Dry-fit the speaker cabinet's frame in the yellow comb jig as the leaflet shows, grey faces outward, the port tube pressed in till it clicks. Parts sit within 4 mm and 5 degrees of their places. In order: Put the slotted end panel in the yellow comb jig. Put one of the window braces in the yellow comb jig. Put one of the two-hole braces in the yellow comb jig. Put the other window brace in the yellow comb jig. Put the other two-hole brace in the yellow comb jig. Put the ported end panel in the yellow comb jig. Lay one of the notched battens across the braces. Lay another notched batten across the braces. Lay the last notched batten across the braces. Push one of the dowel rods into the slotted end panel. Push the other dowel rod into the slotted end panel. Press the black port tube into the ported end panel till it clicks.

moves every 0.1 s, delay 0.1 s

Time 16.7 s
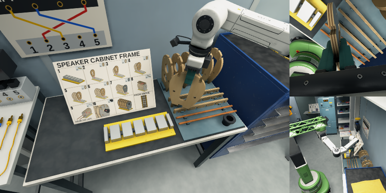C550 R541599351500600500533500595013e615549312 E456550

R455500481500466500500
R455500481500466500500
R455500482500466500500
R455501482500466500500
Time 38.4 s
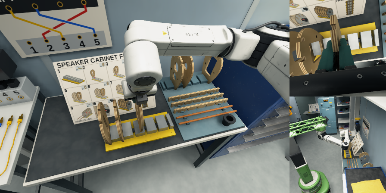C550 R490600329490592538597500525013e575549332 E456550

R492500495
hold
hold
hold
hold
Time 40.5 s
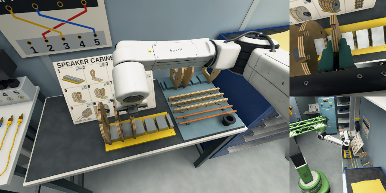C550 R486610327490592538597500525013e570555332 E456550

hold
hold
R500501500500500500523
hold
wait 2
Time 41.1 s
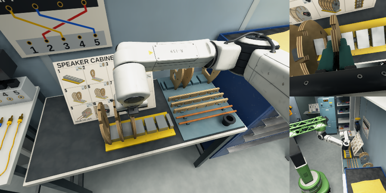C550 R486610327490592538597500525013e570555332 E456550

hold
hold
hold
hold
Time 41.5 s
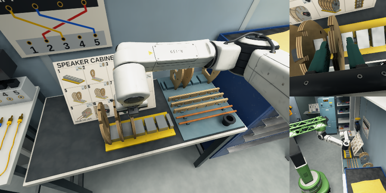C550 R486610327490592538597500525036e570555332 E456550

hold
hold
R499494502
R498487506
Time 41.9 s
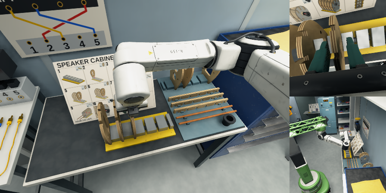C550 R486610327490592538597500525036e570555332 E456550

R497476513
R498468519
R508469525
R521476529501500500500
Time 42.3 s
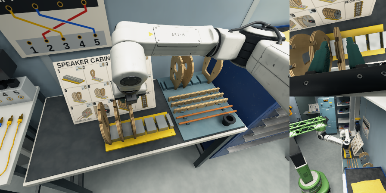C550 R485600333490592538597500525036e570550333 E456550

R534487530
R541495529501500500500
R544500529501500500500e546500482
R544501529501500500500e546503479
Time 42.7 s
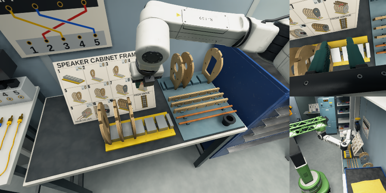C550 R500595346490592539597500525036e586545330 E456550

R544501529e543500478
R544500528502500500500
R545500528
R545500529
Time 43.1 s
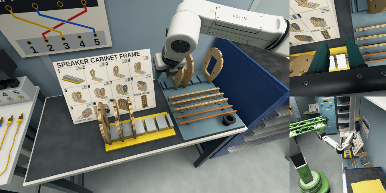C550 R518595358490591540597500526036e604544321 E456550

R544500529501501501500
R544500528
R545500528501500500500
R545500529501500500500
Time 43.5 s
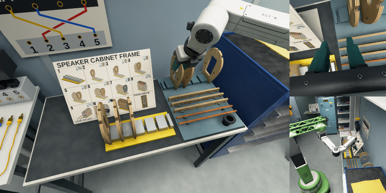C550 R538595371489591541597500525036e617544311 E456550

R544500529502500500500
R544500528
R544501528501500500500
R544501528501500500500
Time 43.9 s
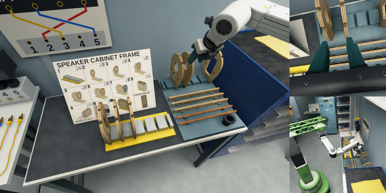C550 R556595384489590542597500525036e624544304 E456550

R545500528
R545500528502500500500
R544501528
R543501528
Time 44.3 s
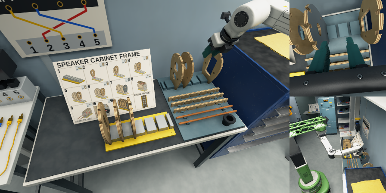C550 R575596396489589544597500525036e626544301 E456550

R541500527501500500500
R537500523
R527501517
R516500511
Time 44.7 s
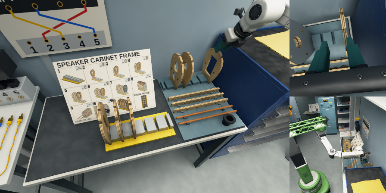C550 R592596407488589544597500526036e625545302 E456550

R507500505501501500500
hold
hold
hold
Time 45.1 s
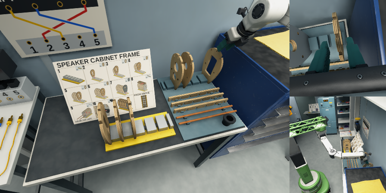C550 R595596409488588545597500525036e624546303 E456550

R500504502
R499509504
R498516507
R497520510
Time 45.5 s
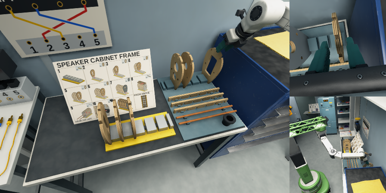C550 R594599410488588545597500525036e623546304 E456550

R496523512
R497522511500500500464
R498517508
R498512506
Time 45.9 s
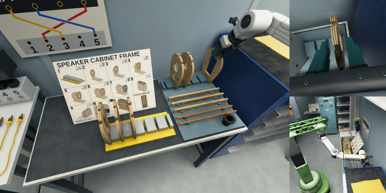C550 R593608415488589545597500525036e618551308 E456550

hold
R500501501
hold
hold
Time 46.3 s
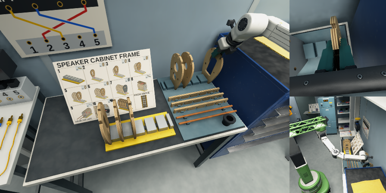C550 R593611416488589545597500525013e616552309 E456550

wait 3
R499499500
hold
hold
R500499500
hold
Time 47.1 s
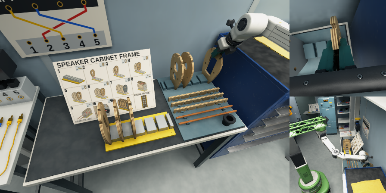C550 R593611416489589545597500525013e616552309 E456550

R500496500
R500490500
R501480498
R502471494
R504472482
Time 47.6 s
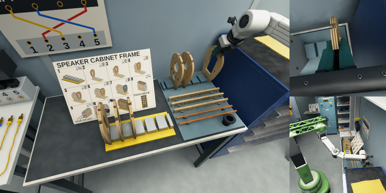C550 R593606416488588545597500525013e617550309 E456550

R509482466e527498469
R512493454
R513497449
R510498448
